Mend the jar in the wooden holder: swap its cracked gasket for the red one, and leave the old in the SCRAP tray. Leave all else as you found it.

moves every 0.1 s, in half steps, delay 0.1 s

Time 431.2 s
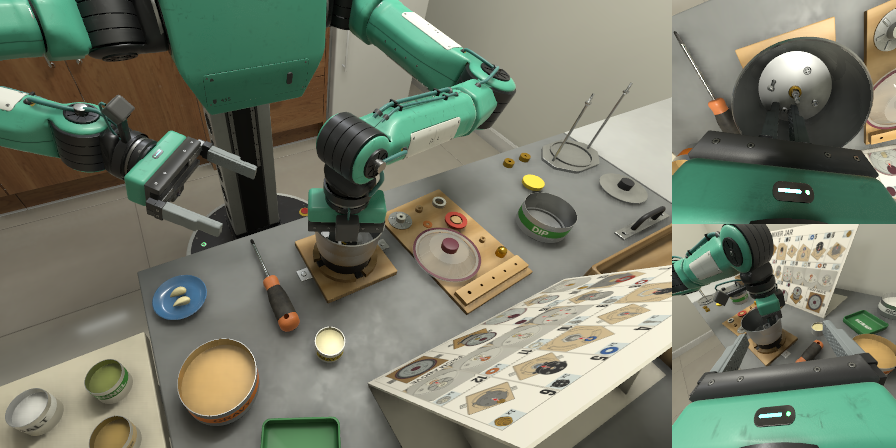C547 R469592342594526478477500403110e328554359 L506625344500600500600500503015e570585411

L502482507
L502478507500526500500
L502486504500570500500
L500496503500602500500
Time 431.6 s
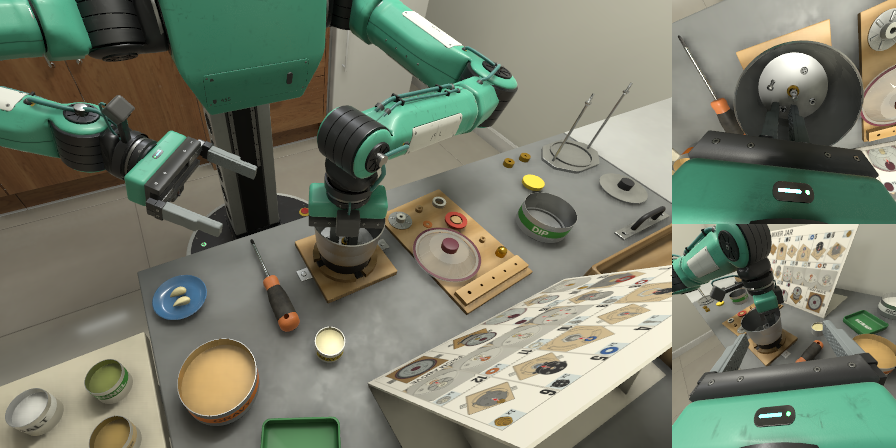C547 R469592342594526478477500403110e328554359 L506623345500600500600500496015e570584411

L500500503500612500500e501486498
L500498503500614500500
L502496501500614500500
L500498503500616500500
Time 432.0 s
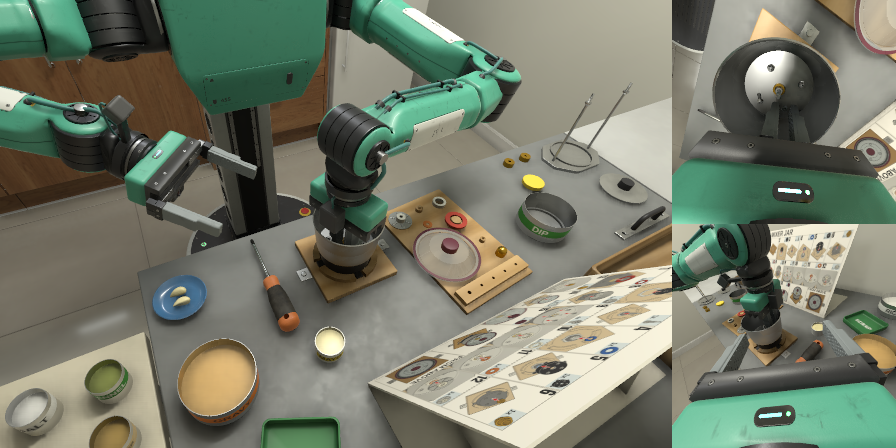C547 R469592342594526478477500403110e328554359 L506623345500600500576500435015e571581411

L500498503500616500500e500488497
L500498503500614500500
L502498501500614500500
L500498503500614500500
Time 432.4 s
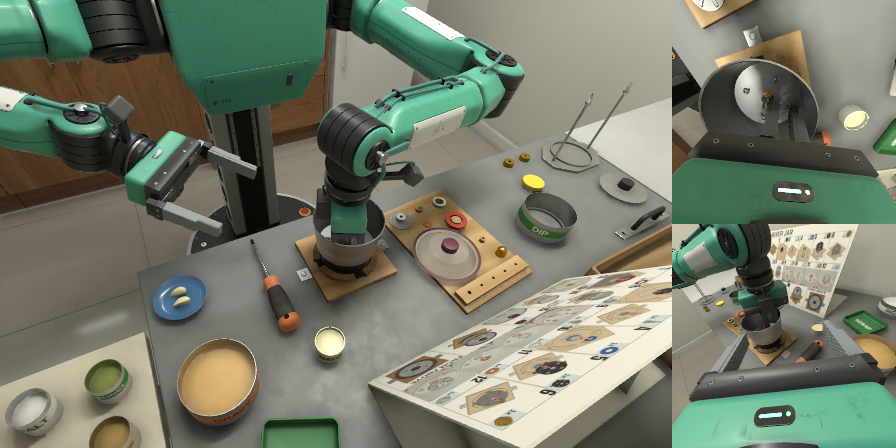C547 R469592342594526478477500403110e328554360 L506623345500600500491500400015e571579411

L500498503502614501500e500490500
L500498503502614501500
L500498503499614502500
L500500503499614502500
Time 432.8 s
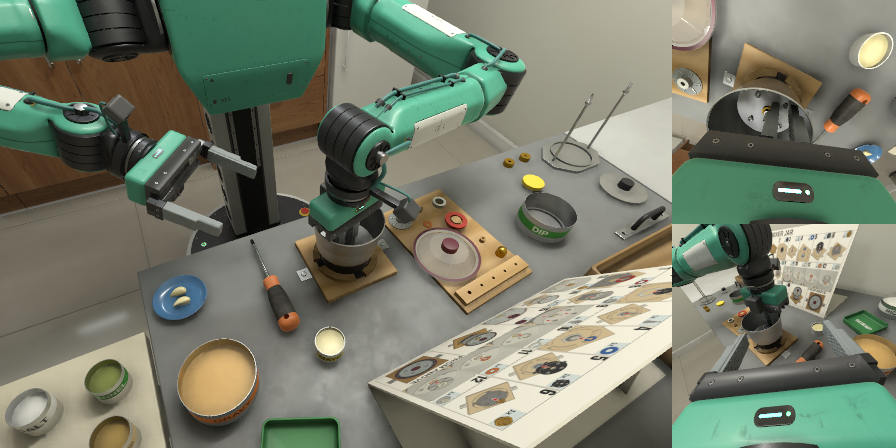C547 R469592342594526478477500403110e328554359 L506622345500600501427501432015e571577411

L503498503500614500500e502494501
L502498504500616500500
L500498503500614500500
L500504500500590500500
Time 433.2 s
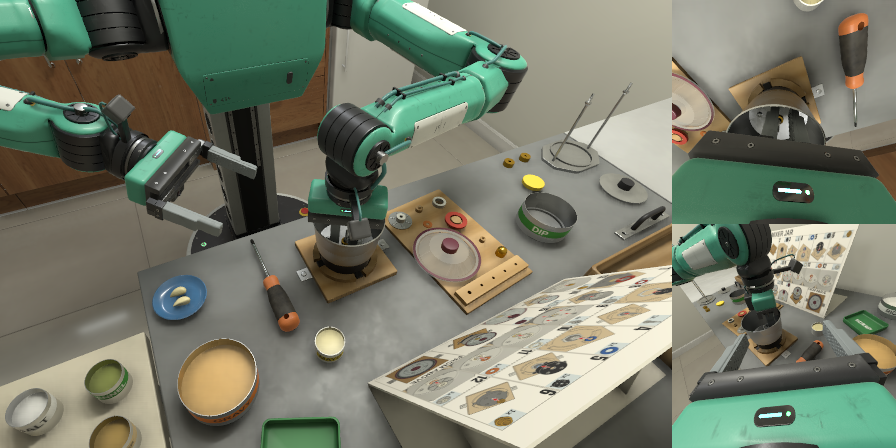C547 R469592342594526478477500403110e328554359 L506622345500600500402500519015e571576411

L500514497500544500500
L500518500499512502500
hold
hold
